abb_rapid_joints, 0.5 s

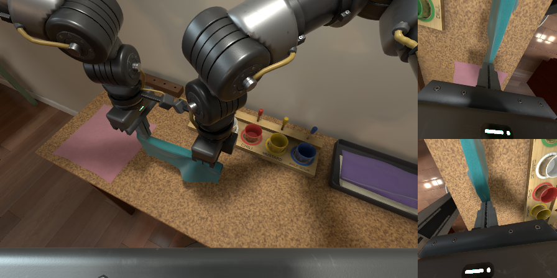R joints 110 -1 -100 124 -70 10 149, 352 -8 1010, 1 0 -100, 92 -40 0, 2. L joints 117 23 -118 125 -62 11 75, 430 169 1008, 0 -1 -100, -91 41 0, 2. Torso joints 756. Base. Head 0 56. Camera 121 2 1440, 56 0 -83, 0 -100 0
T_ROB_R: MoveAbsJ [109.9,-0.9,-99.9,124.0,-70.5,10.5,148.6], vmax, fine, tool0;
T_ROB_R: g_MoveTo 1.8;
T_ROB_L: MoveAbsJ [116.9,23.0,-117.7,125.1,-62.4,11.3,74.7], vmax, fine, tool0;
T_ROB_L: g_MoveTo 1.8;
Set_torso [756.2];
Set_base [0.0,0.0,0.0];
Set_head [0.1,56.1];

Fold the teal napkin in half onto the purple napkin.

T_ROB_R: MoveAbsJ [111.8,7.7,-101.6,127.3,-69.9,12.1,130.3], vmax, fine, tool0;
T_ROB_R: g_MoveTo 0.0;
T_ROB_L: MoveAbsJ [118.0,18.0,-114.2,127.4,-62.2,12.5,95.7], vmax, fine, tool0;
T_ROB_L: g_MoveTo 1.6;
Set_head [0.1,56.0];
